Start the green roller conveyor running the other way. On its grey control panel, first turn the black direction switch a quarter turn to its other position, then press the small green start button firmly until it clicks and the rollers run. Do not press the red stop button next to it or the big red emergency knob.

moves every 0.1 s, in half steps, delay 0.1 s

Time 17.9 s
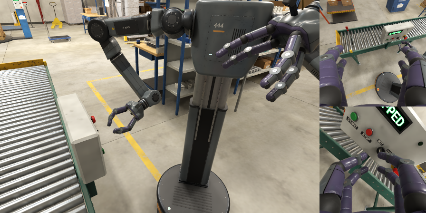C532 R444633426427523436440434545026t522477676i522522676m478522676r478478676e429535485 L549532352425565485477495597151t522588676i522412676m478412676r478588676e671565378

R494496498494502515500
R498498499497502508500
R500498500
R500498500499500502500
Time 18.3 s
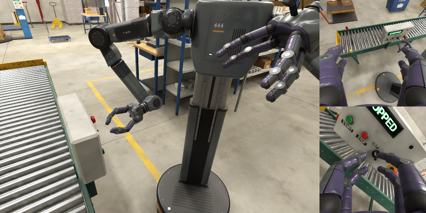C532 R443632426424513437447430549026t522477676i522522676m478522676r478478676e430539483 L549532352425565485477495597151t522588676i522412676m478412676r478588676e671565378

R500500500
hold
R493502495499504502500
R480504486495510507500
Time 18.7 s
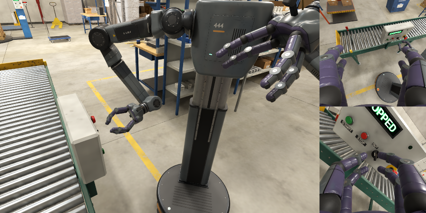C532 R442632426423512437448430549026t522477676i522522676m478522676r478478676e430540483 L549532352425565485477495597151t522588676i522412676m478412676r478588676e671565378

R469508478492514511500
R462508474491516513500
R462506471493512510500
R464504475497508505500
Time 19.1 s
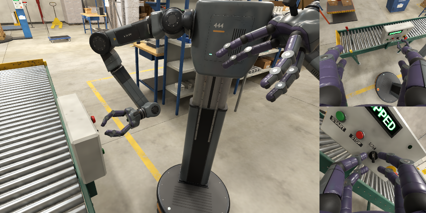C532 R436633422417503444458429557026t522477676i522522676m478522676r478478676e431545480 L549532352425565485477495597151t522588676i522412676m478412676r478588676e671565378

R471500482498504503500t500508500i500495500m500495500r500505500
R481500489t500510500
R490500493t500504500i500494500m500494500r500505500
R493498495t500503500i500494500m500494500r500506500
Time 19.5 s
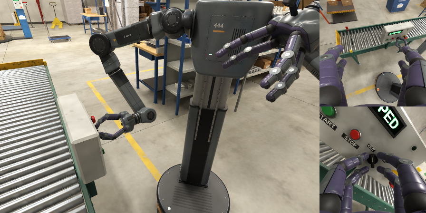C532 R429633418415499447463429560014t522485676i522519676m478519676r478481676e431546478 L549532352425565485477495597151t522588676i522412676m478412676r478588676e671565378

Rt500503499i500495498m500495498r500505498
Rt500512495i500485493m500485493r500516493
Rt500502499i500495498m500495498r500505498
Rt500509496i500485494m500484493r500517493
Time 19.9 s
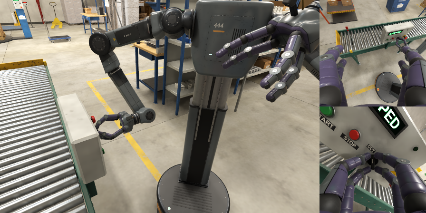C532 R428633417415500447462429560004t522488675i522512674m478513674r478487675e431545479 L549532352425565485477495597151t522588676i522412676m478412676r478588676e671565378

R502500501t500518491i500473486m500471485r500529485
Rt500523488i500468482m500465481r500535480
R502500501498500499500m500466481r500535480
R502502501485500490500t499518490i500470482
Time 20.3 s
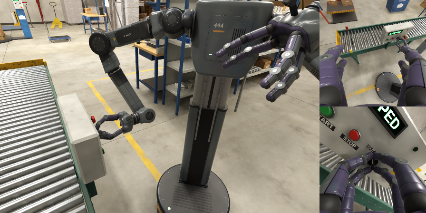C532 R428633417415500447462430560000t523494673i522508673m478510674r478488674e431545479 L549532352425565485477495597151t522588676i522412676m478412676r478588676e671565378

R502502501469500478500
R502502501450500467500
R503502499434500459500
R503502499424498452500
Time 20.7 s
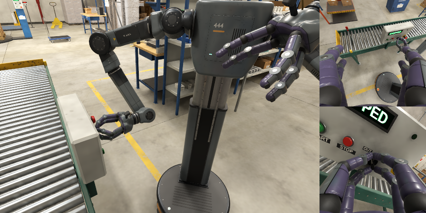C532 R428633417415500447452458577000t523494673i522507673m478511674r478489674e431545479 L549532353425565485477495597151t522588676i522412676m478412676r478588676e671565378

R503502499419498448500
R504502498417500447500
R504502498417500447500e501504496
R504502498424498452500
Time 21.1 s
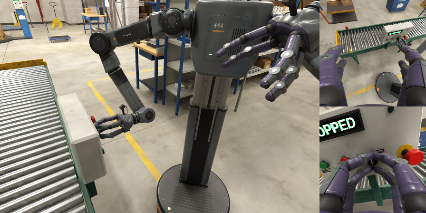C532 R428633418415500447451538578000t523494673i522507673m478511674r478489674e431545480 L549532353425565485477495597151t522588676i522412676m478412676r478588676e671565378

R505500496434498459500
R505500496451500469500
R505500496466500479500
R505498496481500489500
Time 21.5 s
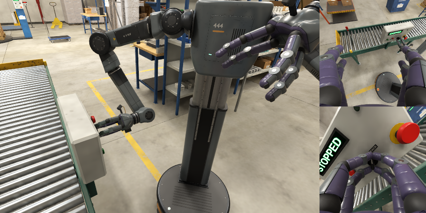C532 R428634418415500447465575556000t523494673i522507673m478511674r478489674e431545480 L549532353425565485477495597151t522588676i522412676m478412676r478588676e671565378

hold
R506498495498500499500
hold
Rr500533481
Rt499513493i500477487m500472485r500528485
R508498496t499500498i500494496m500489494r500510494
R509498497t499487503i500511502m500506501r500493501
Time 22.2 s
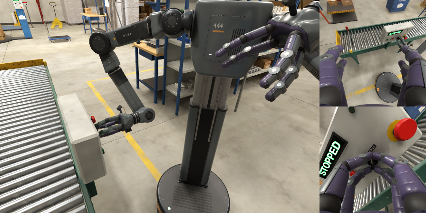C532 R428634418415500447466577555000t523493673i522507673m478512674r478489674e431545480 L549532353425565485477495597151t522588676i522412676m478412676r478588676e671565378

Rt499485503i500515503m500511501r500488502
R516498501t499485504i500514503m500511502r500487502
R517500507m500508501r500492501
R528500512502500501500t500498500m500502500r500498500
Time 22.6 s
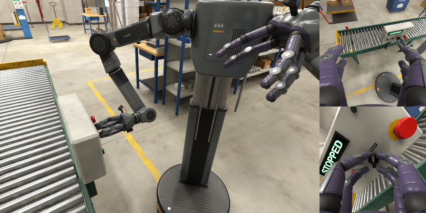C532 R431633418415500447466577554025t522477676i522521676m478523676r478477676e431546480 L549532352425565485477495597151t522588676i522412676m478412676r478588676e671565378

R543498515504498501500
R552496502515496503500t500501500m500499500
R554492482525496505500
R548490465531494507500
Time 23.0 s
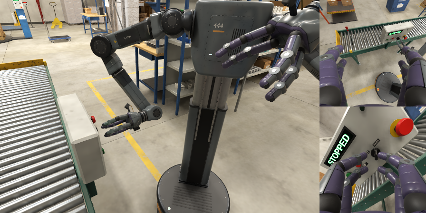C532 R441633418417505445463570562026t522477676i522522676m478523676r478477676e432549479 L549532353425565485477495597151t522588676i522412676m478412676r478588676e671565378

R541490455533494508500
R537490447531494507500
R537490443531492507500
R535488439531492507500
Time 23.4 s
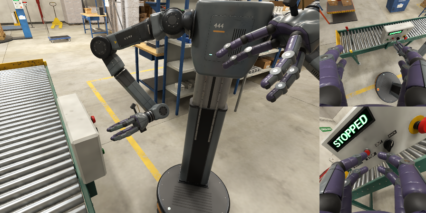C532 R450631407419514443456550575026t522477676i522522676m478523676r478477676e432550477 L549532352425565485477495597151t522588676i522412676m478412676r478588676e671565378

R534488434531494504500e501508471
R531488434528494505500
R523490438524494504500
R511492452517496504500
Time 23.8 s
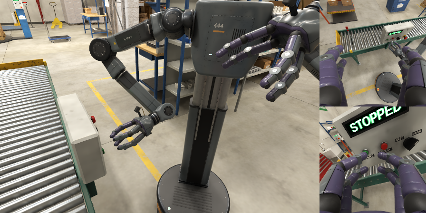C532 R457628392420523444451531582026t522477676i522522676m478523676r478477676e432552471 L549532352425565485477495597151t522588676i522412676m478412676r478588676e671565378

R501494467510498502500
R497498483504498501500
hold
hold
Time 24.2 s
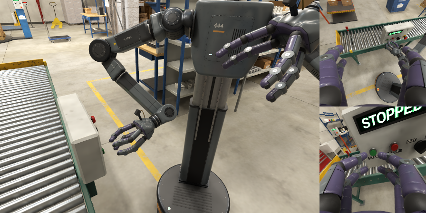C532 R457628387421525444450526583026t522477676i522522676m478523676r478477676e432553469 L549532352425565485477495597151t522588676i522412676m478412676r478588676e671565378

hold
hold
Rt500507501i500499502m500499502r500501502
Rt500525501i500495505m500495505r500504506
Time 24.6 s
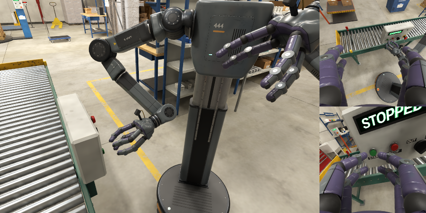C532 R457628387421525444450526583024t522479677i522523676m478523676r478477676e432553469 L549532352425565485477495597151t522588676i522412676m478412676r478588676e671565378

Rt500548494i500492509m500492509r500508509
Rt500560481i500492508m500492508r500509508
Ri500491505m500491504r500510504
Rt500528484i500484500
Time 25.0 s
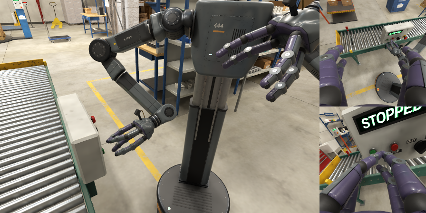C532 R457628388421525444450526583000t522522675i522532688m478518686r478482686e432553469 L549532352425565485477495597151t522588676i522412676m478412676r478588676e671565378

Rt500519486i500477498m500497501
Rt498512491i500481498m500498499r500503499
Rt492502496i500472486m500492489r500506489
Rt484487500i500474465m500494466r500507468
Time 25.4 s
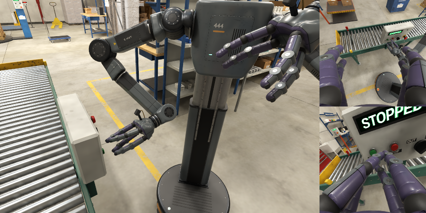C532 R457628388421525444450526583000t520521675i522532688m478509684r478492684e432553469 L549532352425565485477495597151t522588676i522412676m478412676r478588676e671565378

Rt483478502i500481448m500502450r500496450
Rt487480501i500488451m500505458r500494455
Rt496491499m500505473r500494476
Rt496495498m500505494r500496495
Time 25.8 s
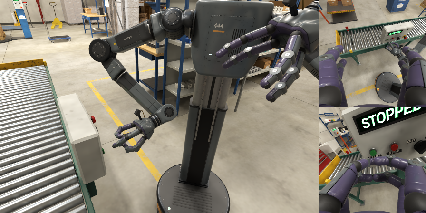C532 R457628388421525444450526583000t503501675i522514634m478511634r478488633e432553469 L549532352425565485477495597151t522588676i522412676m478412676r478588676e671565378

Rt497497499i500501496m500502496r500498496
Rt498498500r500499496
R492500494t500501500m500500497
R482500487i500499499
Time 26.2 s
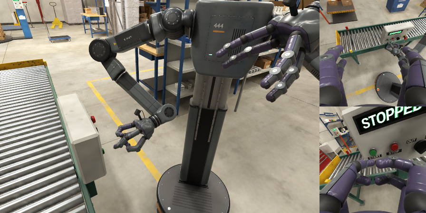C532 R456628387421525444450526583000t500499675i522515631m478513630r478487630e432552469 L549532352425565485477495597151t522588676i522412676m478412676r478588676e671565378

R476498486t500502500
R474498485t500500501
R474500485t500501501i500499499
R479500488t500500501
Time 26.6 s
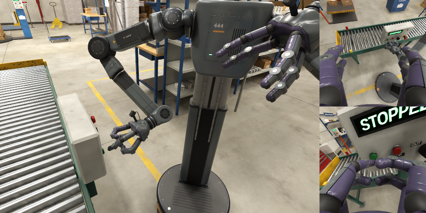C532 R450628384421524444450526583000t500500676i522514630m478513630r478487630e431550470 L549532352425565485477495597151t522588676i522412676m478412676r478588676e671565378

R485500490
R489500492
R489500492
R487500494
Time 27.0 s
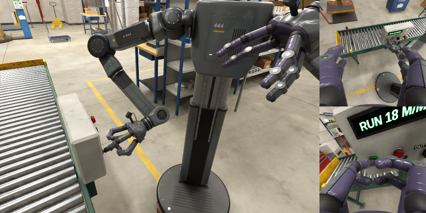C532 R448628382421525444450526583000t500501675i522514630m478513630r478487630e431549470 L549532353425565485477495597151t522588676i522412676m478412676r478588676e671565378

R487500494
hold
Rt500497502
R488502496
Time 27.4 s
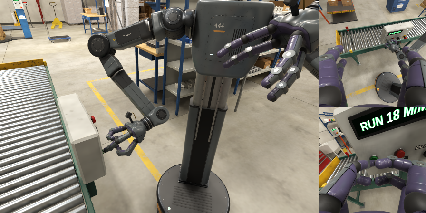C532 R448628382421525444450526582000t500502675i522514630m478513630r478487630e431549470 L549532353425565485477495597151t522588676i522412676m478412676r478588676e671565378

Rt501496503
Rt501495503
hold
Rt501495503
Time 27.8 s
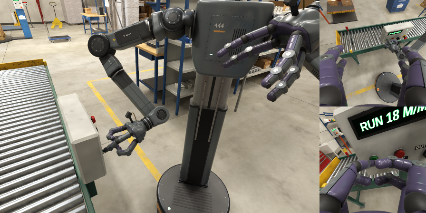C532 R448628382421525444450526582000t500502675i522514630m478513630r478487630e431549470 L549532353425565485477495597151t522588676i522412676m478412676r478588676e671565378

R492502497t501494503
R505502506
R525502517
R548500529t501496502
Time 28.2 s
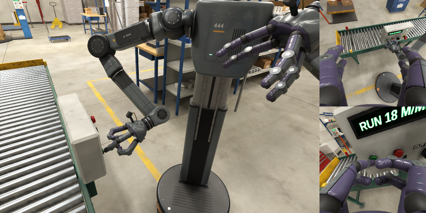C532 R450628384421525444450526583000t500497678i522514630m478513630r478487630e431550470 L549532352425565485477495597151t522588676i522412676m478412676r478588676e671565378

R563500539t500501499
R566498541t500503498
R560500537
R544500528t500502499
